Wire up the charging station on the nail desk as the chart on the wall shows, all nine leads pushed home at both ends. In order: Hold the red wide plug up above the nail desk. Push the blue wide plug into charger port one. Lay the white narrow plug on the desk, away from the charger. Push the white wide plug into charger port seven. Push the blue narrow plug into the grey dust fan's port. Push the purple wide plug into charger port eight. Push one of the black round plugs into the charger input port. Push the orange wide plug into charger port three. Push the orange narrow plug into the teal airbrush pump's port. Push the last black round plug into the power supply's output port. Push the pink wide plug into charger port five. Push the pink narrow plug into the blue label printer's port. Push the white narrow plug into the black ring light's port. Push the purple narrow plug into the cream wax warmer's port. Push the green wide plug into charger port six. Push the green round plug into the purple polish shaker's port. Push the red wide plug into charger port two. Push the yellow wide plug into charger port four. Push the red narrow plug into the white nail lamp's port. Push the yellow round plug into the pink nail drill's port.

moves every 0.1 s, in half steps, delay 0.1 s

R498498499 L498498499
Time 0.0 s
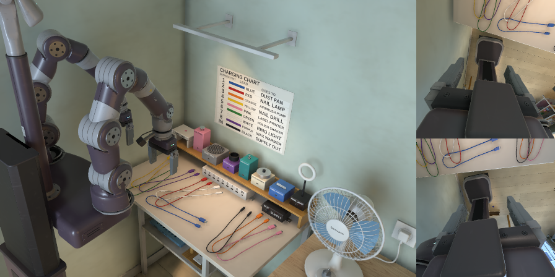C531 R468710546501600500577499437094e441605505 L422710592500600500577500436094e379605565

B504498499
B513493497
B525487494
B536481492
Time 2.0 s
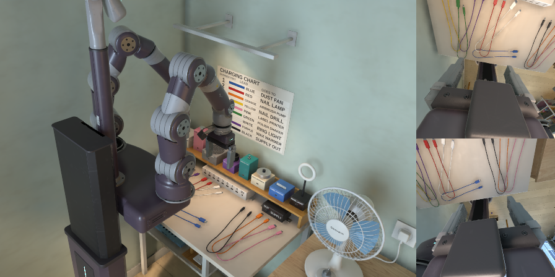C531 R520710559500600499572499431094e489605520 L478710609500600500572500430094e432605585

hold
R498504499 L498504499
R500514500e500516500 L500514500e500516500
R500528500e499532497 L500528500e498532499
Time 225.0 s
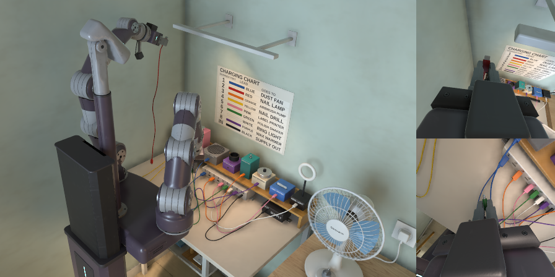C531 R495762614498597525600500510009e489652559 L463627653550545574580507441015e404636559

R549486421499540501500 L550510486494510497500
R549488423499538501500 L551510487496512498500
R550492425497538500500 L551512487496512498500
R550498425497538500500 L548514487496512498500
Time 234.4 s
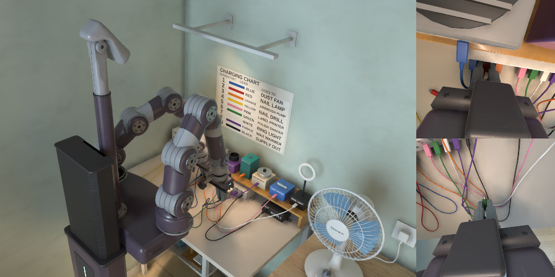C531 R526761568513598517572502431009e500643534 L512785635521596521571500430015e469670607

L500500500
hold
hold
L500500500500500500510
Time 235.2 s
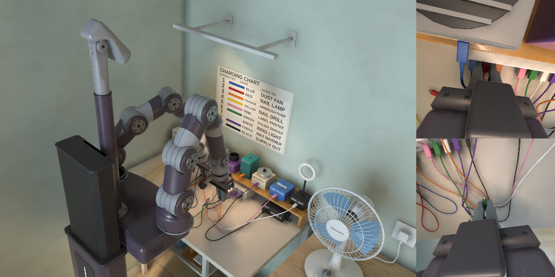C531 R527762568513598517572502431009e500643534 L512785636521595521571500430019e469670606

L488442487
L485434487500498500507
L480420488499496501500
L473414492499494501500
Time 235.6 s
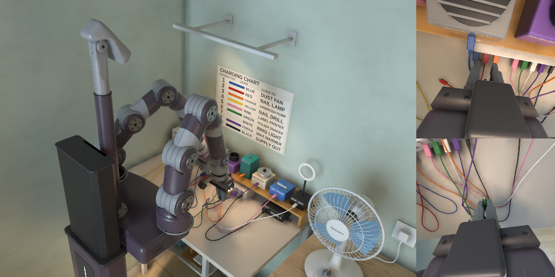C531 R527762568513598517572502431009e500643534 L509772633521595522572500430026e463661603

L459432517499492501500
L442460547499490501500
L430486569497488503500
L427498580497488503500
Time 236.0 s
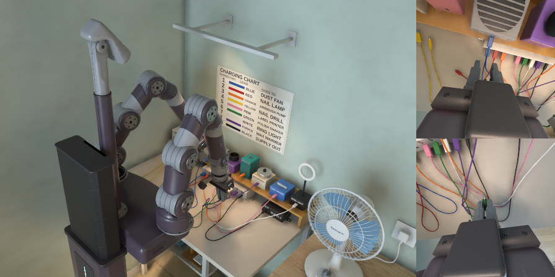C531 R527762568513598517572502431009e500643534 L500760639520596522576499435026e453651601

L423502584500488503500
L423504584500488503500
L422512583500486503500
L425520580500486503500
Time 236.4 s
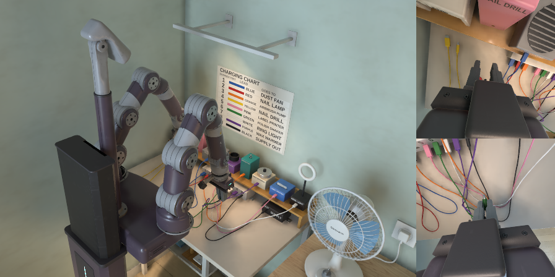C531 R527762568513598517572502431009e500643534 L484761658516596522581499442026e445651610

L426536576500488503500
L432550571501490501500
L441556559501492501500
L449556545500494500500
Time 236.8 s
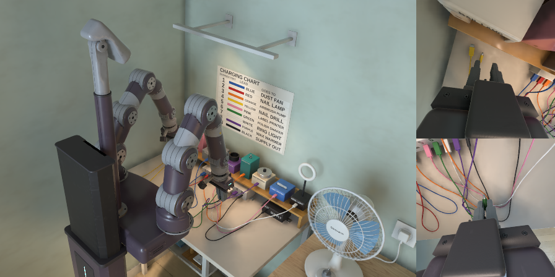C531 R527762568513598517572502431009e500643534 L470770674514597522586500449026e440658622

L462544530500496500500
L476528518
L488512508501498501500
hold
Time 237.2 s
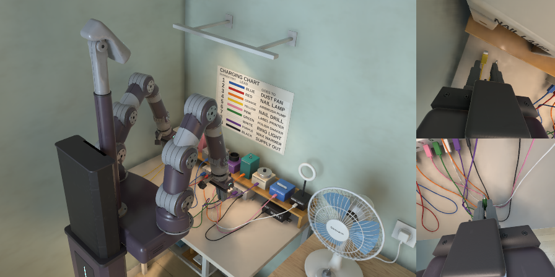C531 R526762568513598517572502431009e500643534 L463778680513597522587499451026e438665631

hold
hold
hold
hold
hold
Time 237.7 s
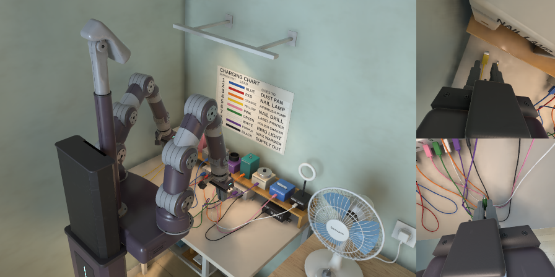C531 R527762568513598517572502431009e500643534 L463778680513597522587500451026e438665631

L500514500500502500500
L500532500500504500500
L500538500500504500500
L500536500503504500500
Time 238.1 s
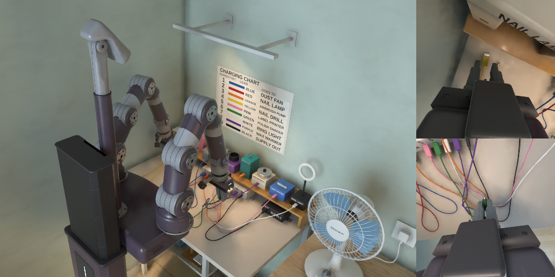C531 R527762568513598517572502431009e500643534 L463783681513597522586500450026e439668633

L500526500
L501516501500502500500
L500512500
L500508500
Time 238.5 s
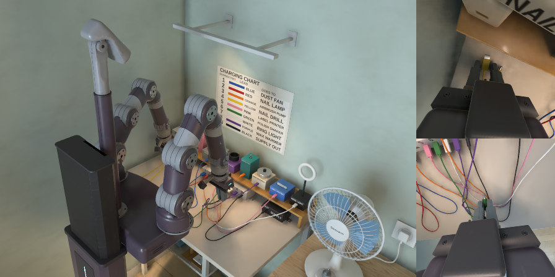C531 R527762568513598517572502431009e500643534 L463789681513597522585500448026e440673636

hold
L501500499
L500500500501500499474
hold
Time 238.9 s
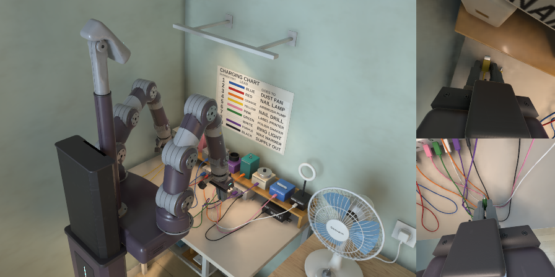C531 R526761568513598517572502431009e500643534 L463789681513597522585500448025e440674636

hold
hold
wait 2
L497480491
L493458484
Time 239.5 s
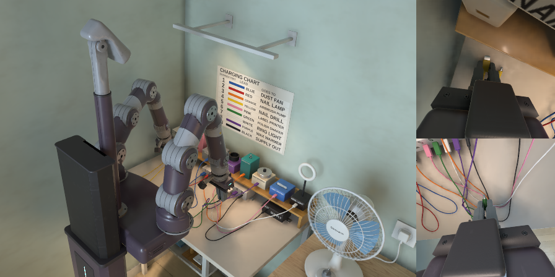C531 R527762568513598517572502431009e500643534 L463789681514597522585500448015e440674636

L491444473500502500500
L487442457
L483440442499506501500
L481436427499508501500
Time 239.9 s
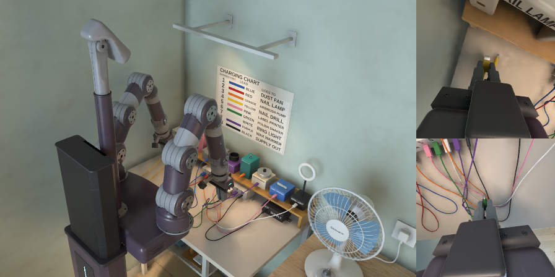C531 R527762568513598517572502431009e500643534 L461778674514596523585500447015e437664630

L481434419499508501500
L486436419497508500500
L505442421497508500500
L530452424499508501500
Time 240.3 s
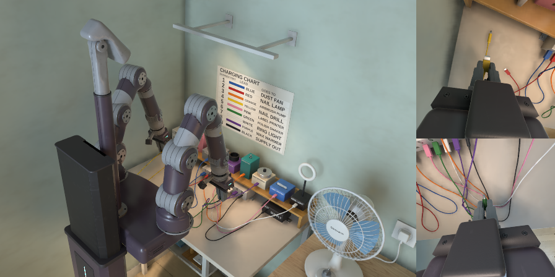C531 R527762568513598517572502431009e500643534 L458764658515596522581500442015e432650615

L559472438499508501500
L582488447499506499500
L589496446499506499500
L586498437499506499500
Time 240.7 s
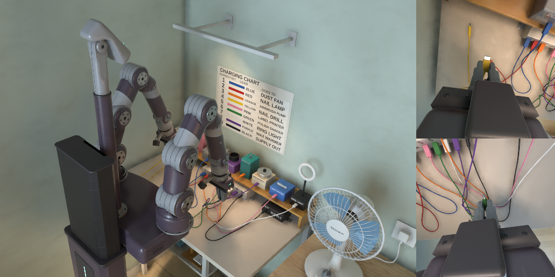C531 R527762568513598517572502431009e500643534 L471759645516596521578501438015e436645604

L582498430499506499500
L578500425499506499500
L577500424499506499500e543504470
Re500500500 L574504424499506499500
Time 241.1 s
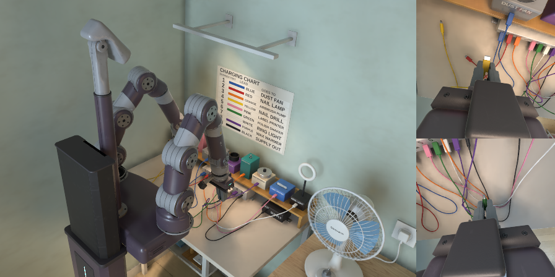C531 R527762568513598517572502431009e500643534 L488759630516597520576501435015e444646597

L578514431e549518473
Re496504493 L579528444499506499500e560532482
L576548469e569544500
L567568495500506497500e569558514
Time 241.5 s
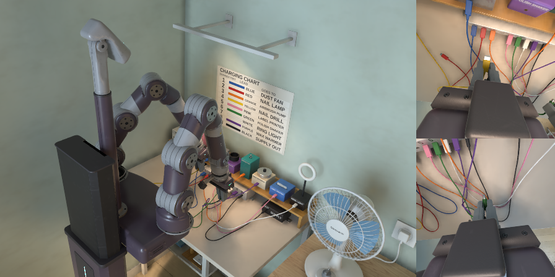C531 R527762568513598517572502431009e500643534 L505763617517597520573501432015e455650592

L553568513e560560523
L541560519500502497500e548554521
L528542515500502497500e532540516
L518528510e521528510
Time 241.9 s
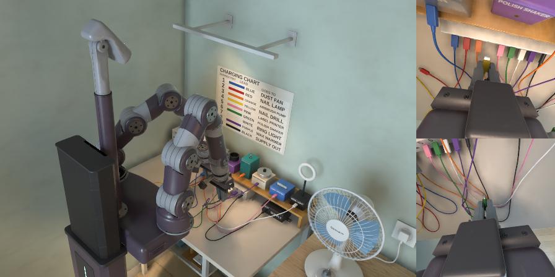C531 R527762568513598517572502431009e500643533 L516777620517597519572501430015e468662595

L508512506e511516506
Le504506502
hold
hold
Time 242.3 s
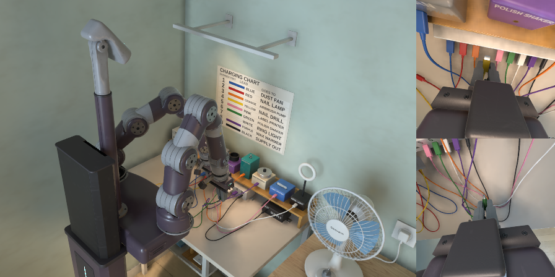C531 R527762568513598517572502431009e500643533 L518780621518596519571500430015e471666597

L499500499
hold
hold
hold
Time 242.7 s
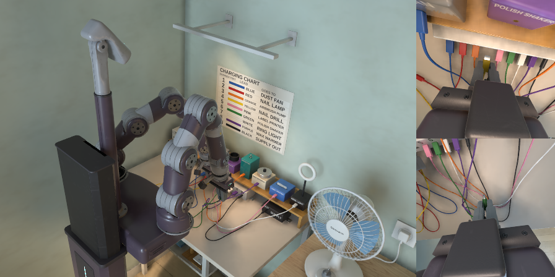C531 R527762568513598517572502431009e500643533 L518780621518596519571500430015e471666597

L501512501
L506524506
L507522507
L506512506
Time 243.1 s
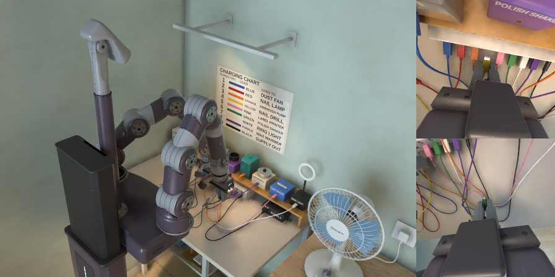C531 R527762568513598517572502431009e500643533 L519784622518597519571500430015e473668598

L504506504
L504500504
L506498506
L504498507
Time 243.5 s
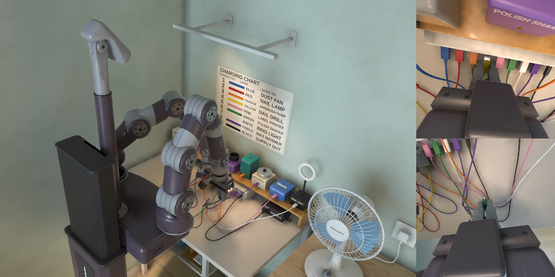C531 R527762568513598517572502431009e500643533 L520785623518596519571500430015e474671599

L505498509
L507498507
L506498506
hold
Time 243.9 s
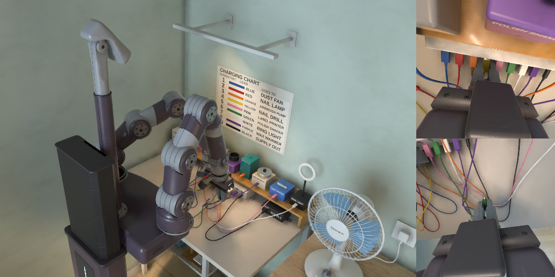C531 R527762568513598517572502431009e500643533 L521785624518597518571500430015e474671599

hold
hold
L507498507
L511498512
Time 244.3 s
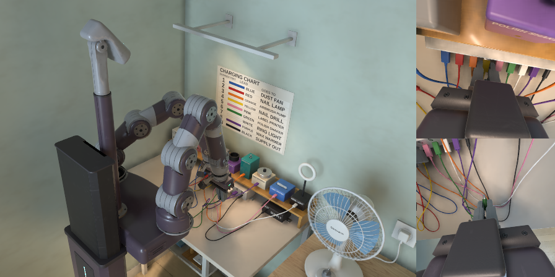C531 R527762568513598517572502431009e500643534 L521785624518597518571500430015e474672600

L512498513
L514498514
L514498514
L507498510
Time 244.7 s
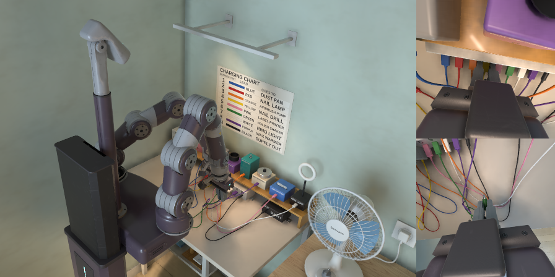C531 R527761568513598517572502431009e500643534 L522785625517597518571500430015e475673600

L503498506
L499498501
hold
hold
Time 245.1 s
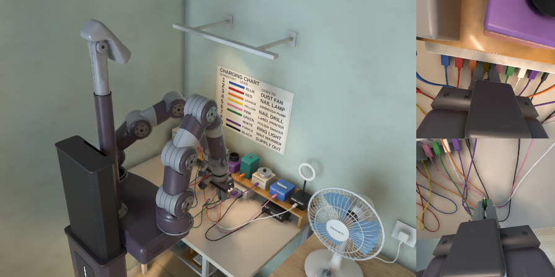C531 R527762568513598517572502431009e500643534 L522785625518597519571500430015e475672600

hold
L499498501500500500510
L499498501500500500504
hold
hold
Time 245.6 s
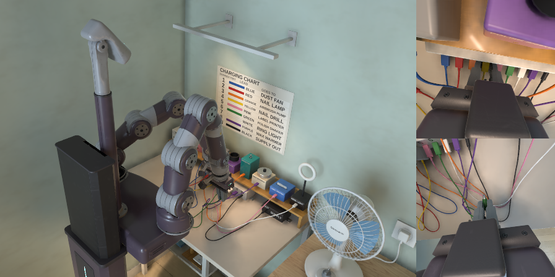C531 R527762568513598517572502431009e500643534 L522785625518597518571500430021e475672600

L499496499
L494480494
L492462491
L488448490500498500500
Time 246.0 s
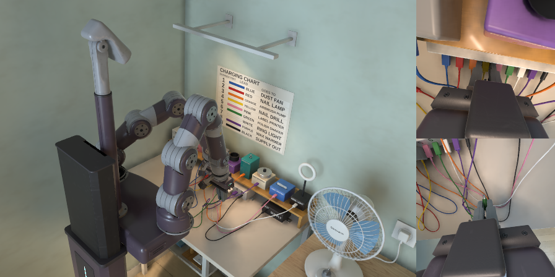C531 R527762568513598517572502431009e500643533 L522783625518597518571500430019e474671600

L486440488500494500503
L483426488500488500500
L476418487500484500500
L463430491499478501500
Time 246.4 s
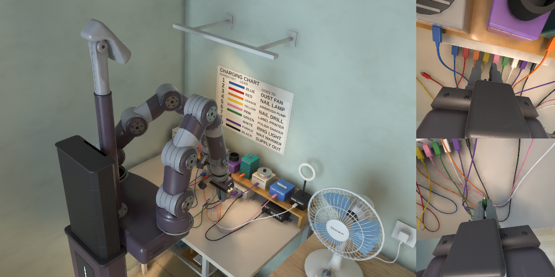C531 R527762568513598517572502431009e500643533 L520770623518596520575500433022e467661596

L449452499499470501500
L440476507499466501500
L438494510500464500500
L435502510501462501500
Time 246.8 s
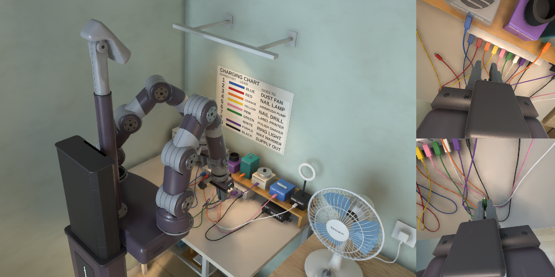C531 R527762568513598517572502431009e500643534 L510760623514597522586499450022e458652593

L433502511500462503500
L433504511499464501500
L433506514500464500500
L435510515501464501500
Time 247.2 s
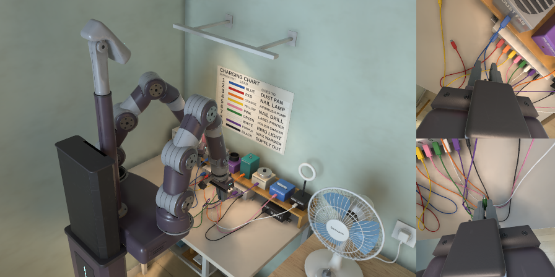C531 R527762568513598517572502431009e500643534 L496760625507597525597499476022e453649593

L434516518500464503500
L436528523500464500500
L437540527500464500500e505516531
L447548528501470501500e513526537
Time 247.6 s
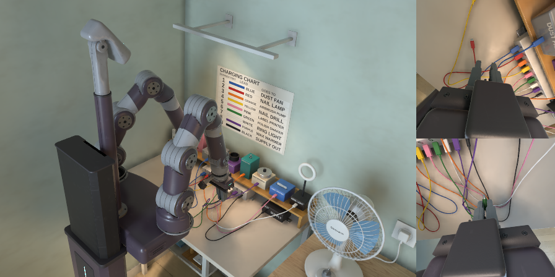C531 R527762568513598517572502431009e500643534 L482765630500597525600499503022e450650597

L458552529501478501500e516532540
L473542523500484500500
L481526515500490500500
L490512507
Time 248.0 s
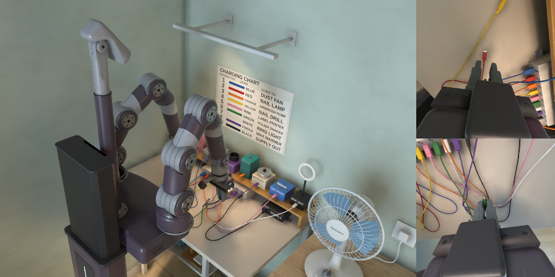C531 R527762568513598517572502431009e500643534 L473775636495597524598500521022e453656605

hold
hold
hold
hold
hold
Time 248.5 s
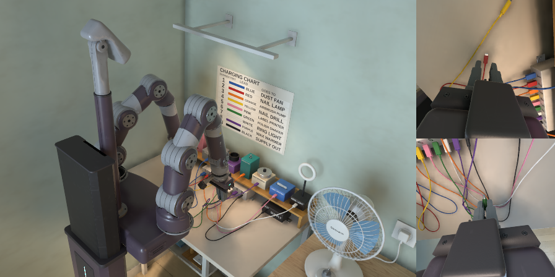C531 R527762568513598517572502431009e500643534 L472777637494597525597500523022e453657606

hold
L500518497500496500500
L503538497500494500500
L504546499501494501500
L501542499501494499500
